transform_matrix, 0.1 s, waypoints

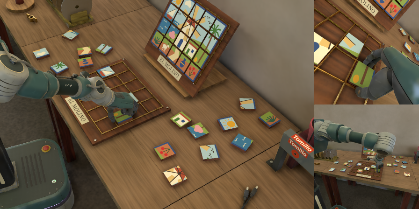R 438 -361 850, 0 1 -100, 98 18 1, 55, tips 15 11 125, 24 81 125, 7 81 125, -10 43 56, -22 41 51. Base. Camera 203 -1277 1848, 27 65 -71, 93 -37 1
matrix: -0.179 0.984 0.005 0.438 0.984 0.179 0.007 -0.361 0.006 0.006 -1.000 0.850; gripper: 0.055; thumb: 0.015 0.011 0.125; index: 0.024 0.081 0.125; middle: 0.007 0.081 0.125; ring: -0.010 0.043 0.056; little: -0.022 0.041 0.051
base: 0.000 0.000 0.000

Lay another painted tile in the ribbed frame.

matrix: -0.175 0.985 0.002 0.437 0.985 0.175 0.010 -0.362 0.010 0.004 -1.000 0.848; gripper: 0.061; thumb: 0.015 0.008 0.125; index: 0.024 0.084 0.125; middle: 0.007 0.084 0.125; little: -0.021 0.041 0.052
